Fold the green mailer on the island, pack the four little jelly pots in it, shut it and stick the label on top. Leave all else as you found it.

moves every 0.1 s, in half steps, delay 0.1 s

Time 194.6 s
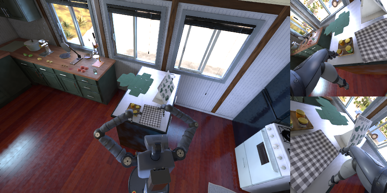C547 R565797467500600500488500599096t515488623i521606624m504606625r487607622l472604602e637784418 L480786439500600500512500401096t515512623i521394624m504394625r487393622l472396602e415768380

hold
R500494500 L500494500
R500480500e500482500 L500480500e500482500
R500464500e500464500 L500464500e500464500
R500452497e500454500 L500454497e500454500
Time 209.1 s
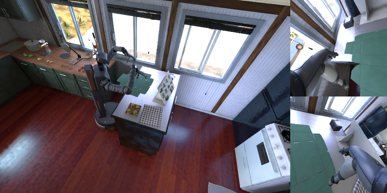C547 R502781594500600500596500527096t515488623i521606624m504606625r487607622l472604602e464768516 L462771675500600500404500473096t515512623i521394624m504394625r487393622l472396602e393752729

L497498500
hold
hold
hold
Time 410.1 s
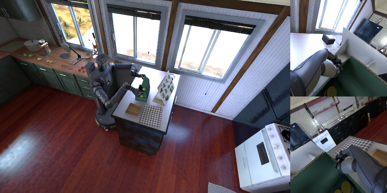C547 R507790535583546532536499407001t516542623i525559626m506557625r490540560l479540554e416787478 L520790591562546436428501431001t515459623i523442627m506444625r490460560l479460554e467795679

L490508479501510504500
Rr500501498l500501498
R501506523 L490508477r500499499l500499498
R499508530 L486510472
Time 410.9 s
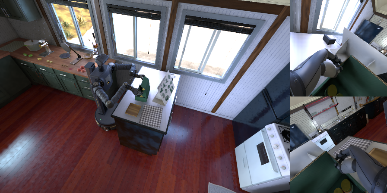C547 R505791536584546530534498406002t517543623i525561626m506559626r490542556l478541551e417787479 L518791591563545437429502430002t516458623i524440628m506442626r490458556l478459551e467796678

R485528534 L471530475
R492524531 L479526476
hold
hold
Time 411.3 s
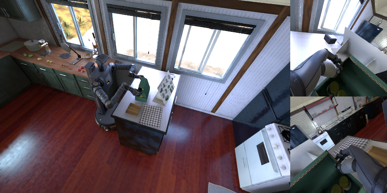C547 R502793537585544529534498406003t516544623i526563627m506560627r490542556l478542551e416789478 L514793591564544437429502429003t515458623i524439628m506441626r490458556l478459551e467798679

R495516534 L480520470
R487520540 L468522466
R483528541 L464530468
R481536540 L468538472e499510496
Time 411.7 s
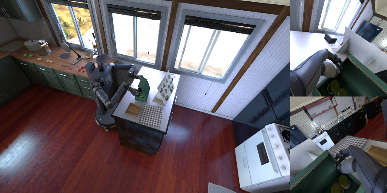C547 R500795538585544529533498406004t516544623i526565627m506561627r490542556l478542551e416789479 L512794590564544437429502429005t517458623i525436629m506440627r490458556l478459551e467798678

R483542533 L472544477e496514501
R487546527 L475548480e492518507
R490546522 L479548481e492516509
R492544518 L483548486
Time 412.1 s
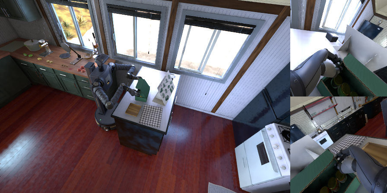C547 R496800541585544529534498406006t517543623i527567628m506561627r490542556l478542551e416792479 L507800591565544437430503429006t515459624i526434629m506440627r490458556l478459551e466801678

R493540514502486509500e485506489 L487544488
R496532511 L492536488
R501524510 L495528488
hold
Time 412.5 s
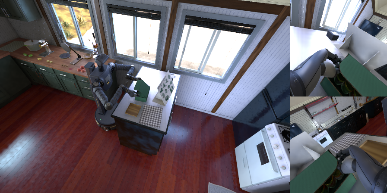C547 R493805540584544531535498407006t516543623i527566628m506560627r490542556l478542551e413794477 L505805592564543436429503430006t513460624i526436629m506441626r490458556l478459551e464804681

L497518484
hold
R505514512 L498516486
R504512502 L502516496
R503510492t503516493i495483495m500487494r500501500 L507516505
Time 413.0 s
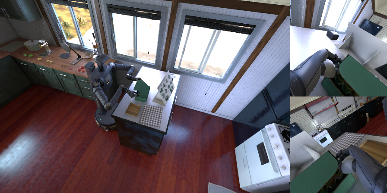C547 R493806540584544531536498407005t515543623i527566627m506560627r490542556l478542551e413795477 L505806592563544436428503430006t513460624i526436628m506442626r490458556l478459551e464804681

R503504495t501506498i499495499m500496499r500501500 L505516503i495523492r500499500
R504500499t501500500i500503500m500502500r500499500
R503496500t501499499i501505500m500503500r500499500
Rt501498499i500506500m500505500 Li494520493m500511495
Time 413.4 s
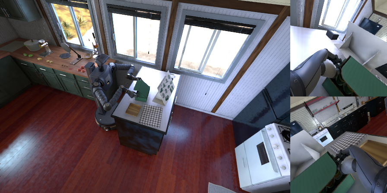C547 R493806539582546534538499408007t514540624i527564627m506560627r490543556l478542551e411794475 L505806594562544435427502432004t513462624i527440628m506444625r490457556l478459551e463804684

R500498500t501497500i500506500m500505500
R493498501t500491501i499504499m500504499r500500503l501498502
R480498501i497498499m500502499r500499503l501498505
R472500501t500493501i497496499r500499507l500499504
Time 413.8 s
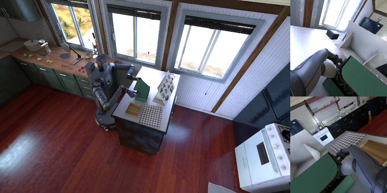C547 R492805539581547535540500408017t515536624i527571627m506565626r490542557l478541551e410794475 L505806594561545435427501432004t515462624i529440628m507445625r490457556l478459551e463804684

R465500499t500494500i498498499m500502499l500499506e487494491
R460498490t500494500i499501499m500503499
R460482469497498503500t500487500i500510500m500511500r500500502l501500504 Lm498510496
R466466448495494507500t500482500i500517500m500517500r500500502
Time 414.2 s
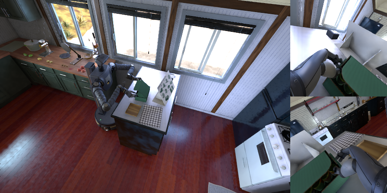C547 R484805539581547535540500408025t515527624i524568625m506567625r490541563l478539558e407793472 L505806594561545435427501432004t515462624i529440628m507445625r490457556l478459551e463804684

R481458456489486512500i500514500
R497460479483480517500
R509460492481476521500r500499501e482452489
R510458494480476523500 Lt503475489i491521492m500509496
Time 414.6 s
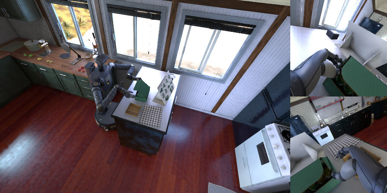C547 R479797531573556538548496412059t515510624i524584625m506584625r490541565l479539560e395786466 L505806594561545435427501432004t514462624i529440628m505445625r490457556l478459551e463804684

R509456492480476523500
R510458496480476523500
R513462500480476523500
R515464505481476521500 Lt502475489i495520493
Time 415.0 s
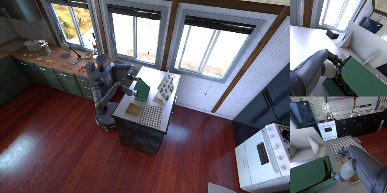C547 R480788530555573540564493424060t515509624i524585625m506584625r490540566l479539560e395777466 L505807594561545435427501432004t514462624i526440628m505445625r490457556l478459551e463804684

R519468516481474521500
R525470529479474521500
R531474545479476521500
R536482556480478523500
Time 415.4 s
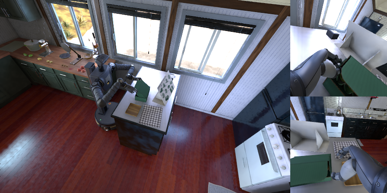C547 R484781533534586537579495438060t515509624i524585625m506584625r490540566l479539560e402770470 L505807594561546435427501432004t514462624i528441628m505445625r490457556l478459551e463804684

R537486561480476523500
R535486562480476520500e565460563
R535490562480476520500e559458568
R534496563480476520500
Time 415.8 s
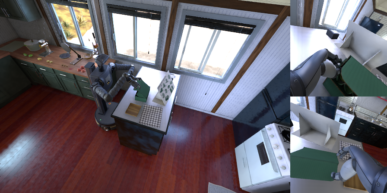C547 R490777546513595527589501454060t515509624i524585625m506584625r490540566l479539560e418761483 L506807594561546435427501432004t514462624i528441628m505445625r490457556l478459551e463804684

R528510563481476521500
R524520561481478521500
R521528558480478520500 Lt501474489m500508497
R516530552483480517500
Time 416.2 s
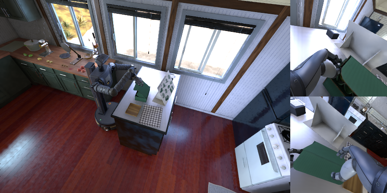C547 R496779559493599513595510470060t515509624i524585625m506584625r490540566l479539560e430756499 L506807594561546435427501432004t514462624i528441628m505445625r490457556l478459551e463804684

R509522532491488511500
hold
hold
hold
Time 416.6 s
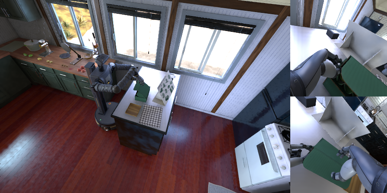C547 R497783567484599503596517478060t515509624i524585625m506584625r490540566l479539560e435756508 L506807594561546435427501432004t514462624i528441628m506445625r490457556l478459551e463804684

hold
Lt500474489
R503500500
R504500499
hold
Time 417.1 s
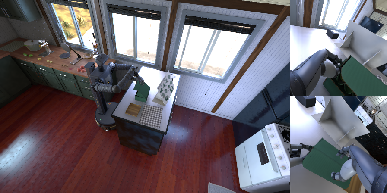C547 R497783567484599504596516478060t515509624i524585625m506584625r490540566l479539560e435756508 L506807594561546435427501432004t514462624i528441628m506445625r490457556l478459551e463804684

hold
hold
R497512500499500496500 Lt502463480i491525490m500513494
R494522500498502494500 L500506494t501469485i493521493m500511495
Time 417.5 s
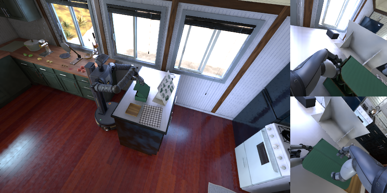C547 R498783567485599504596516478060t515509624i524585625m506584625r490540566l479539560e435756508 L506807594561546435427501432004t514462624i528441628m506445625r490457556l478459551e463804684

R493526501499502493500 L500502494t500489496i497507498m500504498
R493524501499502493500 L499496498t500503501i499498500m499499500
R496522501498502494500 L499494498t500504500i499496500m499498499
R500518500 L499494498t500505501i499496500m499496500
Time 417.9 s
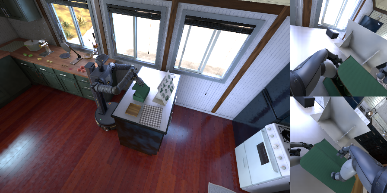C547 R496789567490599502597510476060t515509624i524585625m506584625r490540566l479539560e434758505 L506807593559547434426500433004t514462624i528440628m506444626r490457556l478459551e463804684

R500510500 L494496500t500505500i499496500m499495500
L489496502t501508500i498492498m500492500r500501502l500501504
L481498509t501506500i497496498r500502506l500501503
L474498512t501502500i497501498m501498500r500501504l501502505e496496511
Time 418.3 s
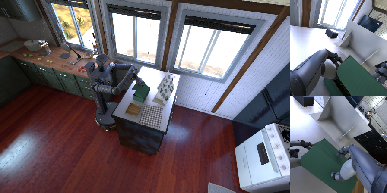C547 R496790567491600502597510476060t515509624i524585625m506584625r490540566l479539560e434759505 L504806593558547434425500434018t515469624i526433627m505437625r490458557l478459553e463803685

L466498516t500504500i498500499m501496500l500500503e495494512
R500502500500500497500 L466498522502502499500t500504500i499498500m500496500r500500502l500500503e491494523
L481492533509512495500t500513500i500489500m500488500l500500503
R500500500500500500500t500499501 L497486542516524491500t500514500i500487500m500486500r500500502l501500502
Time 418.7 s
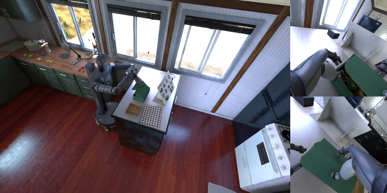C547 R497791566492600502597509476060t515509624i524585625m506584625r490540566l479539560e434759505 L497805597558547433424502435026t515473624i524432626m506432625r490459562l478460557e462802688

L509482545521530490500r500500502
L516484539521530490500t500501500i500499500m500499500r500500502l501500501
L524488527519530489500t500506500i500495500m500495500r500500502
R499502498 L533490517519530489500t500512500i500488500m500489500l500501501
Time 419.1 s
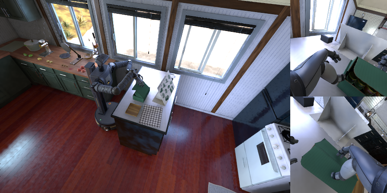C547 R497790567491600502597509476060t514509625i524585625m506584625r490540566l479539560e434759505 L499802606547554430413516454048t515484624i524422625m506421625r490459564l479460559e452796705

L543492510521530490500r500501501
L549494505521530490500m500493500r500501501
Rt501499499 L551498501519530489500
L552496500521530487500e498480504
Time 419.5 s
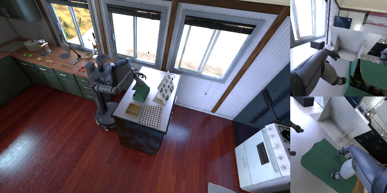C547 R496790567491600502597509476060t515509625i524585625m506584625r490540566l479539560e434759505 L508801608535561429407529479072t515496624i524409625m506410625r490460566l478461560e445791713

L552496500521530487500e504478499
R500500500 L551496498519530489500e510476494
Re497494500 L549498495521530490500
L546496492521528490500
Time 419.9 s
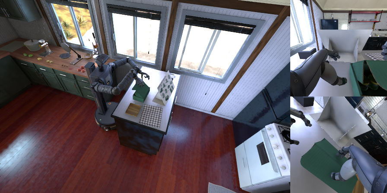C547 R496791567491600502597509476061t515509624i524585625m506584625r490540566l479539560e434759505 L519801608524569432408538505072t515497624i524409625m506409625r490460566l478461560e446787713

L542496485521528487500
L539498477521530487500
L533500471521530487500
L529500467519530489500
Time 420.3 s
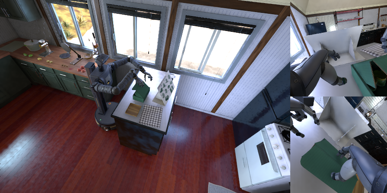C547 R496790567491600502597509476061t515509624i524585625m506584625r490540566l479539560e434758505 L528800604516578439415543531073t515497624i524409625m506409625r490460566l478461560e452780707

Rt500500501 L526500459521530490500
L525502455522530489500
L522502452521530487500
Rt500501500 L520502453521530487500
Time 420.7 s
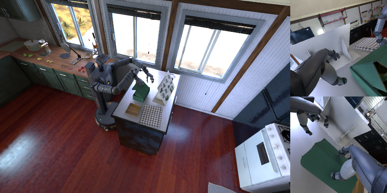C547 R496790567491600502597509476061t515509625i524585625m506584625r490540566l479539560e434758505 L534801596510585449428542556073t515497624i524409625m506409625r490460566l478461560e460778697

L520502453521530487500
L520502453521530487500
L520504453519530489500
L519504452519530489500
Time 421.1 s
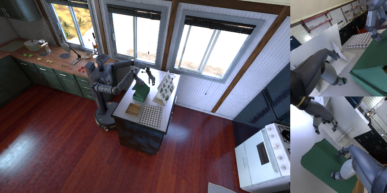C547 R496790567491600502597509476060t515509625i524585625m506584625r490540566l479539560e434758505 L538802586507592461447537577073t515497624i524409625m506409625r490460566l478461560e467779682

L513508454521528487500
L507510457521528487500
L502514459521530487500
L494520460522530489500
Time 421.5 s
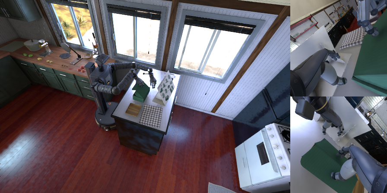C547 R496790567491600502597509476060t515509625i524585625m506584625r490540566l479539560e434758505 L541804576508596473469528591073t515497624i524409625m506409625r490460566l478461560e472778664

L487524461521528490500
L483528465519528489500
L480530467521530487500
L477532470521530487500
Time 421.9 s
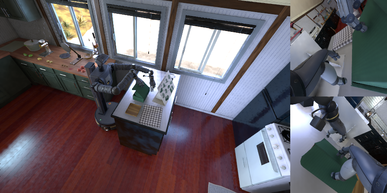C547 R496790567491600502597509476060t515509625i524585625m506584625r490540566l479539560e434758505 L538810569511598486492515599073t515497624i524409625m506409625r490460566l478461560e473777649

L473530481519528489500
L472528495516524491500e502496490
L482516500510516496500
L494504502504506499500
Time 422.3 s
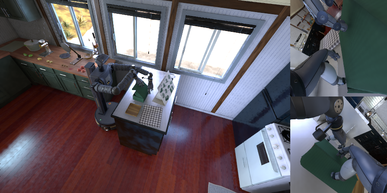C547 R496791567491600502597509476060t515509625i524585625m506584625r490540566l479539560e434758505 L532816566517598497513501599073t515497624i524409625m506409625r490460566l478461560e472777643

Rt500500499 L500500500
hold
hold
Rt500501500
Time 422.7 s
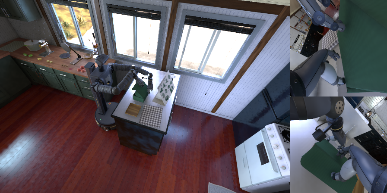C547 R496791567491600502597509476061t515509624i524585625m506584625r490540566l479539560e434759505 L532816566517598498514500599073t515497624i524409625m506409625r490460566l478461560e472777642

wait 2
R498500501
hold
Rt500501501
R500500500
R496500501499504496500 L495500497500504500500
R490504504497512487500 L487500491500510500500
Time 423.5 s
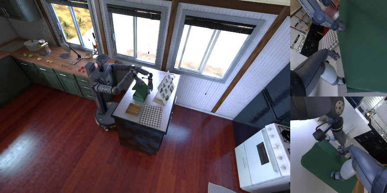C547 R496790567492600502597509476060t515510625i524585625m506584625r490540566l479539560e434758505 L532816566517599498514500599073t515497624i524409625m506409625r490460566l478461560e472777642

R484506506494516481500 L480500486500516500500
R481504506494516481500t501499500 L477498486500518500500t501500500
R487510503492514478500t502498500 L481498487500514500500
R497520503489508472500 Lt503498501
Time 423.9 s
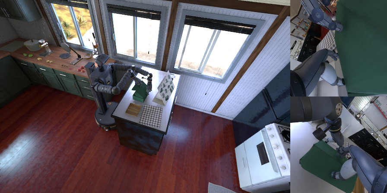C547 R494791567505600498594495465059t514511625i524585625m506584625r490540566l479539560e433757504 L529816563517598496525500597075t512499624i524409625m506409625r490460566l478461560e472777640

R506526500489502475500t502498500 Lt504497501
R513528497491500481500t503499500
R519528491495500488500 Lm500501500
R523528490t504502500 Lt503492501i500503500m500503500r500500499l501500499
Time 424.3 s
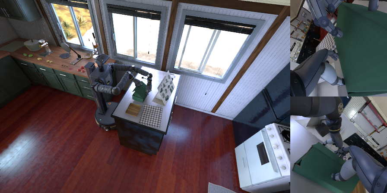C547 R496796567521597491591477464064t513506624i524585625m506584625r490540566l479539560e434759504 L528816563517598495527500596075t512499624i524409625m506409625r490460566l478461560e472777639

R528526489503500503500t504504500e503510497 L497500497t503486501i500506501m500506500r500500497l501500497
R528522489505500509500t504506500 Lt503484500i500507500m500506499
R522516489505500509500t505508501 Lt503489500i500504500m500503500r500500497l501500497
R513512494501500504500t505509501 Lt502497500i500501500m500499500r500500497l501499497
